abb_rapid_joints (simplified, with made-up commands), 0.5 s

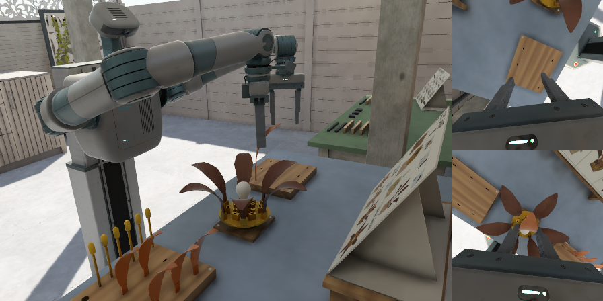R joints 108 12 -90 86 -74 95 -134, 605 20 275, 2 0 -100, 48 -88 1, 45. L joints 121 56 -108 112 -72 91 -7, 536 328 245, 0 0 -100, -87 -50 0, 73. Torso joints 665. Base. Camera 1031 -770 578, -53 77 -34, 83 55 -5
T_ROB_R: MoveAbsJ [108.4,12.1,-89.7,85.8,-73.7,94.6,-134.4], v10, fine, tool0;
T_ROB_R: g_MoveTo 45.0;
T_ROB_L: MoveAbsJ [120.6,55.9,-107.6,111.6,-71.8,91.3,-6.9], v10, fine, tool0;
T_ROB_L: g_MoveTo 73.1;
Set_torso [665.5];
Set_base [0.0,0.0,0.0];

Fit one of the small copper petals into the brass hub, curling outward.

T_ROB_R: MoveAbsJ [103.4,11.6,-92.5,88.0,-78.6,89.5,-133.6], v150, fine, tool0;
T_ROB_R: g_MoveTo 35.1;
T_ROB_L: MoveAbsJ [120.7,56.0,-107.6,111.7,-71.7,91.3,-6.9], v10, fine, tool0;
Set_base [-0.2,0.0,0.0];
